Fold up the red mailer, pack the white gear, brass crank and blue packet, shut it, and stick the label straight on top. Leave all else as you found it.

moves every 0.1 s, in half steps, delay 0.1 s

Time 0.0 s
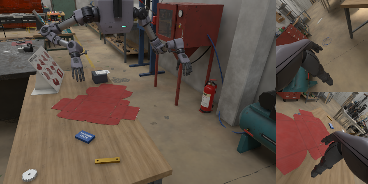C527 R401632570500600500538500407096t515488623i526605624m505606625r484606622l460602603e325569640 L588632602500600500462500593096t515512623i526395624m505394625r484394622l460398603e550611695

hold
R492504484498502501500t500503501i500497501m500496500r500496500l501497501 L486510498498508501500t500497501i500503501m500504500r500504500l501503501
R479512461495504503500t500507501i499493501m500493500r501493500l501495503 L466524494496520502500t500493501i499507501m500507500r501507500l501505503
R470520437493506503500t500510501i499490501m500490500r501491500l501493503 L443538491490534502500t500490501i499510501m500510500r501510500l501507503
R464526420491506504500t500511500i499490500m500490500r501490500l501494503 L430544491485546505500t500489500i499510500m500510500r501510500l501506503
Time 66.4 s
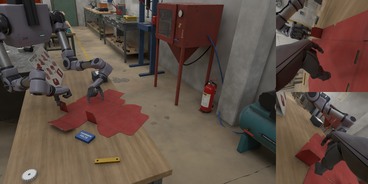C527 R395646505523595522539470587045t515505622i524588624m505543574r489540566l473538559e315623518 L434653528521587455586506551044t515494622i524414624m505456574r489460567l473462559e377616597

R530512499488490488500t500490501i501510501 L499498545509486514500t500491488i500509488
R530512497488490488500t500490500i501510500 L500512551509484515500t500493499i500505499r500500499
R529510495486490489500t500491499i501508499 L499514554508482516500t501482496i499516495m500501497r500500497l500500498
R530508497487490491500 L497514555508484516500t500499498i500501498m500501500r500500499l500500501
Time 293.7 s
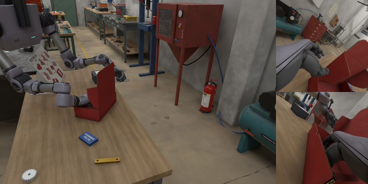C527 R427660510525591534552458574040t515520622i523576625m505576625r489540566l473538560e332617507 L467627548489526404401499511044t515483624i523424625m505424625r489460566l473462560e368621620

Rt498479500 L493504499
Rt499481500
Rt499482500
Rt499484501
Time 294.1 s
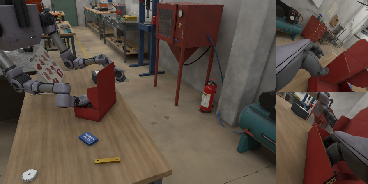C527 R427660510525591534552458574040t515521621i523576625m505576625r489540566l473538560e332618507 L466627548489526404401499511044t515483624i523424625m505424625r489460566l473462560e368621620

Rt500484501
hold
hold
hold
Rt501484502
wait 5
Rt502484502
hold
hold
Rt502485503
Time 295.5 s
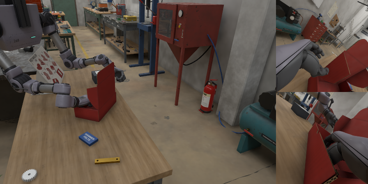C527 R427660509526591534552458574038t516522620i523576625m505576625r489540566l473538560e332617507 L466627548489526404401499511044t515483624i523424625m505424625r489460566l473462560e368621620

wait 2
R490502502t502480502i500504500m500504500
R488486503t502476501i501507500m500508500
R489460505t501477500
R492434506
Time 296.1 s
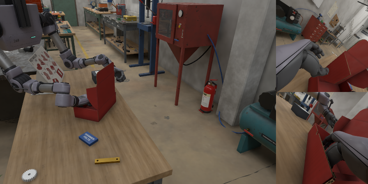C527 R425658510525591534552458574059t518507622i524581626m505581625r489540566l473538560e331618508 L466628548489526404401499511044t515483624i523424625m505424625r489460566l473462560e368621620

R495416509t498502501
R494418505501500502500t498509503
R479436479507508514500t498510503 L500500500
R466458447511518528500
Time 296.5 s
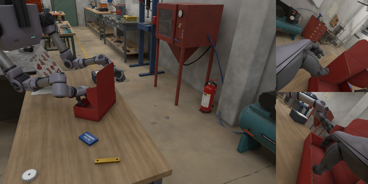C527 R424642511524591534553458574063t516505624i524583625m505584625r489540566l473538560e331618509 L466627548489526404401499511044t515483624i523424625m505424625r489460566l473462560e368621620

R459478422513530542500t499503500
R463492411515540550500
R467506403511548552500t500501500
R468516395503554549500
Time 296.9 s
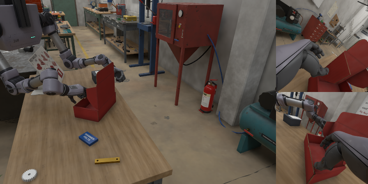C527 R415638495505591540579472554059t515510624i524583625m505584625r489540566l473538560e326619496 L466627548489526404401499511044t515483624i523424625m505424625r489460566l473462560e368621620

R470524395498554543500
R472530394496556539500
R475532395496554533500
R472532394492554530500
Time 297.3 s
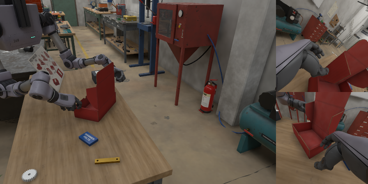C527 R408643474493591541598499519058t515510624i524583625m505584625r489540566l473538560e320618486 L466627548489526404401499511044t515483624i523424625m505424625r489460566l473462560e368621620

R468532394490552527500
R467530396490550525500
R464528395489552523500
R461524394487550519500
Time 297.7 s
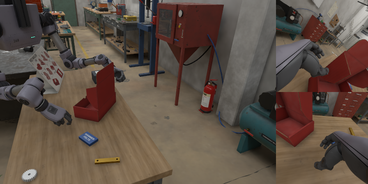C527 R401649451490592539596519481058t515510624i524583625m505584625r489540566l473538560e315617478 L466628548489526404401499511044t515483624i523424625m505424625r489460566l473462560e368621620

R458522396486548518500
R455520400487548515500
R452516399484548514500
R449512400484546512500
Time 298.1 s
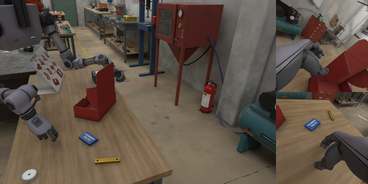C527 R392653430492593535581526447058t515510624i524583625m505584625r489540566l473538560e310615471 L466627548489526404401499511044t515483624i523424625m505424625r489460566l473462560e368621620

R444510400483546510500
R442508401483544510500
R440506405484544508500
R438506405484544508500
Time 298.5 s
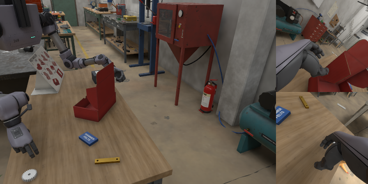C527 R381655409494596526557525422058t515510624i524583625m505584625r489540566l473538560e304612465 L466628548489526404401499511044t515483624i523424625m505424625r489460566l473462560e368621620

R431506409484544508500
R428506412483542506500
R424506414480542505500
R422506419482542504500
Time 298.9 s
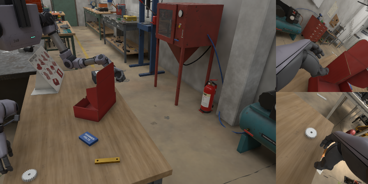C527 R366656390497599516529516406058t515510624i524583625m505584625r489540566l473538560e299609460 L466627548489526404401499511044t515483624i523424625m505424625r489460566l473462560e368621620

R420506425484540503500
R415506427484540503500
R412508431484540503500
R409510434486540502500
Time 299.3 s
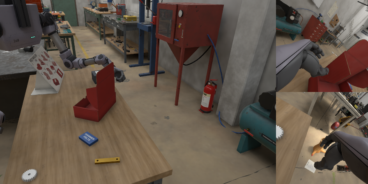C527 R349658374498600506500506400058t515510624i524583625m505584625r489540566l473538560e293606456 L466628548489526404401499511044t515483624i523424625m505424625r489460566l473462560e368621620

R409508439486540502500
R412506444486538502500
R422504453487530500500
R436502464489522501500
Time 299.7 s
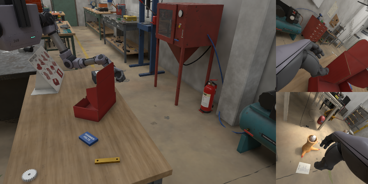C527 R330659361497600496472496404058t515510624i524583625m505584625r489540566l473538560e289603453 L466628548489526404401499511044t515483624i523424625m505424625r489460566l473462560e368621620

R462502480494512501500
hold
R500500500
hold
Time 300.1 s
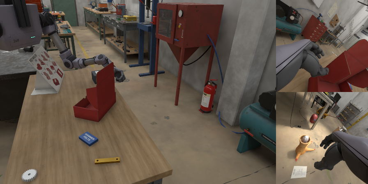C527 R323659358497600493465492407058t515510624i524583625m505584625r489540566l473538560e287602452 L466628548489526404401499511044t515483624i523424625m505424625r489460566l473462560e368621620

hold
hold
R503500501
R505498502
hold
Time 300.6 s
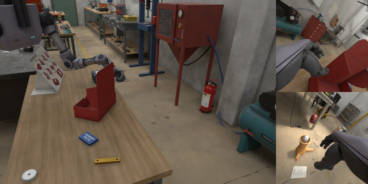C527 R324659358497600493465492406058t515510624i524583625m505584625r489540566l473538560e287602452 L466628548489526404401499511044t515483624i523424625m505424625r489460566l473462560e368621620

hold
hold
R500498500 L500498500
R500488500e503486501 L500486500e500486500
R500470500e503470501 L500470500e500468500
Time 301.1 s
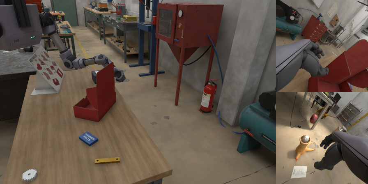C527 R324658358497600493465492406058t515510624i524583625m505584625r489540566l473538560e288602452 L466627548489526404401499511044t515483624i523424625m505424625r489460566l473462560e368621620

R500456500e501456502 L500456500e500456500
R500456500e501456502 L500456500e500454500
R500464500e503462501 L500464500e500460500
R500480500e503478501 L500480500e500476500
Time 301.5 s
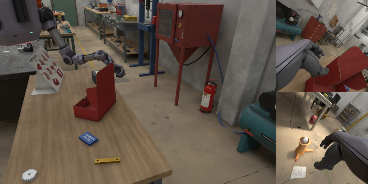C527 R324649358497600493465492406058t515510624i524583625m505584625r489540566l473538560e288593452 L466618548489526404401499511044t515483624i523424625m505424625r489460566l473462560e368612620

hold
hold
hold
hold
B501500502
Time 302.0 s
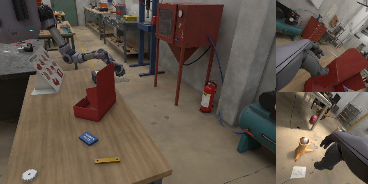C527 R324649358497600493465492406058t515510624i524583625m505584625r489540566l473538560e288592452 L466617548489526404401499511044t515483624i523424625m505424625r489460566l473462560e368611620

B505502510
B513505523
B522508539
B530511553
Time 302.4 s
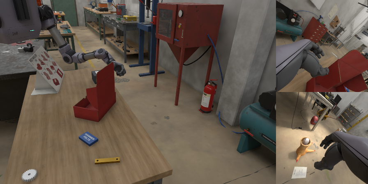C527 R335649358497600493470492405058t515510624i524583625m505584625r489540566l473538560e300592451 L469618554493526404400498507044t515483624i523424625m505424625r489460566l473462560e370611623

B536514563
B540516571
B542518576
B542518576
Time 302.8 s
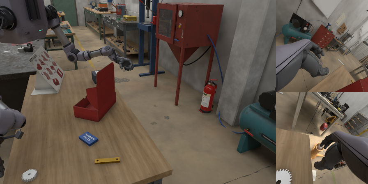C527 R391649368498600492488492401058t515510624i524583625m505584625r489540566l473538560e341592453 L486617586511526404401499488044t515483624i523424625m505424625r489460566l473462560e375611636

B541517574
B538516569
B534514561
B528511550
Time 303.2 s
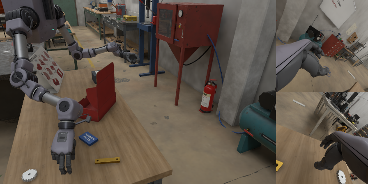C527 R450649392500600492509492401058t515510624i524583625m505584625r489540566l473538560e380592463 L497617624531526408405499468044t515483624i523424625m505424625r489460566l473462560e377611649

B520508537
B512504522
hold
hold
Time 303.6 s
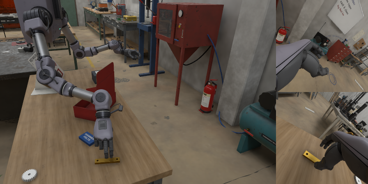C527 R474649407500600492518492402058t515510624i524583625m505584625r489540566l473538560e394592469 L499617643539526412409499459044t515483624i523424625m505424625r489460566l473462560e378611654

hold
hold
hold
hold
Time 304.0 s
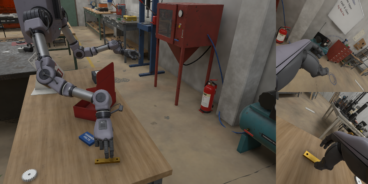C527 R473649406501600492518492402058t515510624i524583625m505584625r489540566l473538560e394592469 L499617642539526412409499459044t515483624i523424625m505424625r489460566l473462560e378611654

hold
hold
R497512499500498500500t500501500i500499500m500499500
R496526495t500504500i500496500m500496500
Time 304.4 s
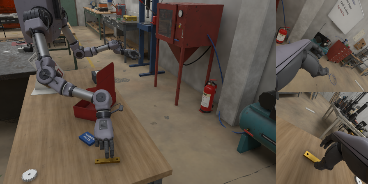C527 R473649406501600492518492402058t515510624i524583625m505584625r489540566l473538560e394592469 L499617642539526412409499459044t515483624i523424625m505424625r489460566l473462560e378611654

R493534494500498500500t500505500i500495500m500495500
R494532496500496500500t500505500i500495500m500495500
R494532496t500504500i500495500m500495500
R496532495499496498500t500504500i500495500m500495500
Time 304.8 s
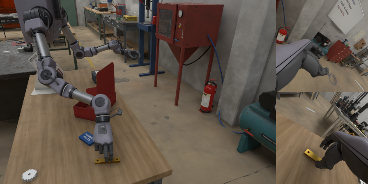C527 R472655405501600492520492402047t515515624i523578625m505578625r489540566l473538560e395593471 L499617642539526412409499459044t515483624i523424625m505424625r489460566l473462560e378611654

R496532495t500504500i500495500m500495500
R496528495t500504500i500495500m500496500
R496518497500498500500t500504500i500495500m500496500
R499508498t500504500i499495500m500496500
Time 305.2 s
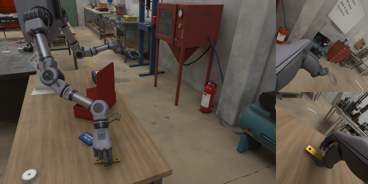C527 R471662404501600492522492403037t515520624i523571625m505572625r489540566l473538560e396594473 L499617642539526412409499459044t515483624i523424625m505424625r489460566l473462560e378611654

Rt500504500i499495500m500496500
R500502500t500505500i499494500m500496500
Rt500500499i499494500m500496500
Rt500499500i499494500m500496501
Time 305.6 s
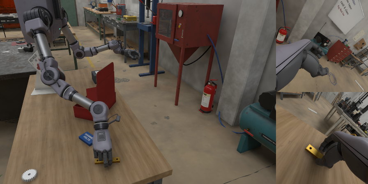C527 R471662404502600492522492403028t515523625i522564626m505567625r489540566l473538560e396594473 L499617642539526412409499459044t515483624i523424625m505424625r489460566l473462560e378611654

R497504499t500499500i499494500m500496500
Ri499494500m500495500
R498504501i499494500m500494500
Ri500498499m500495500
